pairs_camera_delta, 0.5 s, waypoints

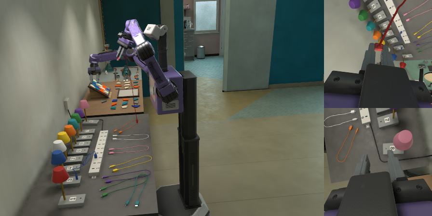R -544 -210 2300, 9 94 -32, -99 10 0, 40. L -274 -336 1858, -42 88 25, 72 48 -49, 16. Base. Camera 1757, -4 -93 -36

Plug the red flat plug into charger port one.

R: position x=+0 y=+0 z=+0 | L: position x=+0 y=+0 z=+0 grip=-15 | base forward=+0 left=+0 turn_left=+0.0
